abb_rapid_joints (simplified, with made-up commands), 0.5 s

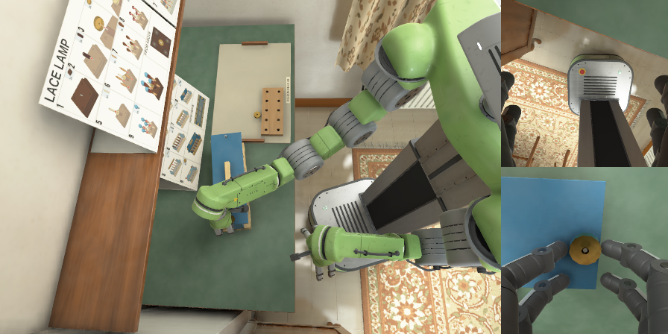R joints -14 30 30 55 117 151 49, 627 -63 153, 0 0 -100, 12 99 0, 30, tips 18 -23 147, 18 23 147, -18 24 147, -18 -24 147. L joints -16 -55 94 81 104 165 -150, 374 120 177, 1 0 -100, 0 -100 0, 126, tips 18 74 147, 18 -74 147, -18 -74 147, -18 74 147. Torso joints 751. Base. Camera 514 168 1213, -2 -34 -94, -96 27 -8
T_ROB_R: MoveAbsJ [-14.4,30.1,29.7,55.2,117.2,151.0,48.8], v10, fine, tool0;
T_ROB_R: g_MoveTo 30.4;
T_ROB_R: Set_thumb [18.3,-23.2,146.7];
T_ROB_R: Set_index [18.4,23.2,146.9];
T_ROB_R: Set_middle [-18.4,23.8,146.6];
T_ROB_R: Set_ring [-18.4,-23.7,146.6];
T_ROB_L: MoveAbsJ [-16.0,-55.1,94.1,80.9,104.2,165.3,-149.7], v10, fine, tool0;
T_ROB_L: g_MoveTo 126.1;
T_ROB_L: Set_thumb [18.4,74.0,146.6];
T_ROB_L: Set_index [18.4,-74.1,146.5];
T_ROB_L: Set_middle [-18.4,-74.1,146.5];
T_ROB_L: Set_ring [-18.4,74.1,146.5];
Set_torso [750.8];
Set_base [0.0,0.0,0.0];

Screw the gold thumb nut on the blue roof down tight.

T_ROB_R: MoveAbsJ [-14.4,30.2,29.6,55.3,117.2,151.0,49.2], v10, fine, tool0;
T_ROB_R: g_MoveTo 25.0;
T_ROB_R: Set_thumb [18.3,-20.1,146.1];
T_ROB_R: Set_index [18.4,21.0,146.8];
T_ROB_R: Set_middle [-18.4,14.6,146.6];
T_ROB_R: Set_ring [-18.4,-14.4,146.6];
T_ROB_L: MoveAbsJ [-16.0,-55.2,94.1,81.0,104.2,165.3,-149.7], v10, fine, tool0;
Set_base [0.0,0.1,0.0];
